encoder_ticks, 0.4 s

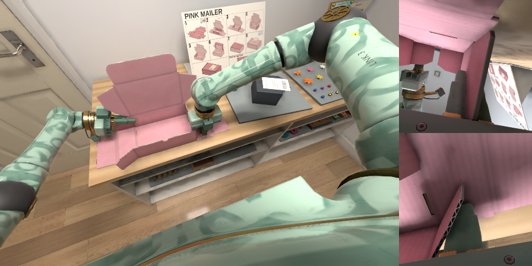R joints 100 31 -123 104 104 -69 94, 443 -154 20, -1 0 -100, -3 -100 0, 0. L joints 57 20 -43 41 144 -94 110, 578 104 50, -3 -94 -34, 100 -3 -1, 3. Torso joints 323. Base. Camera 137 -24 525, 51 -18 -84, -34 -94 0
3191,2398,648,3228,3233,1258,3119,0,2691,2273,1554,2518,3685,979,3301,3,323,0,0,2048

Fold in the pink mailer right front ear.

3172,2268,679,3126,3280,1242,3147,0,2693,2270,1554,2510,3686,970,3296,0,322,0,0,2048
